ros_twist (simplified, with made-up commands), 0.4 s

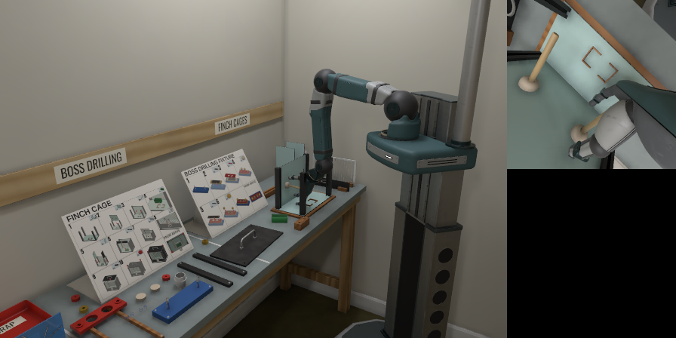R 302 -450 104, 59 -78 -19, -24 6 -97, 96, tips 15 2 124, 21 93 125, 5 133 115. Base. Camera 889 1299 798, -21 -93 -31, -97 23 -2

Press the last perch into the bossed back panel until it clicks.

twist: {linear: {x: 0.002, y: -0.001, z: 0.001}, angular: {x: 0.00, y: 0.00, z: 0.00}}
gripper: {position: 0.096}
thumb: {thumb_x: 0.000, thumb_y: 0.000, thumb_z: 0.000}
index: {index_x: 0.000, index_y: 0.000, index_z: 0.000}
middle: {middle_x: -0.002, middle_y: -0.001, middle_z: -0.003}
cmd_vel: {linear: {x: 0.000, y: 0.000}, angular: {z: 0.000}}
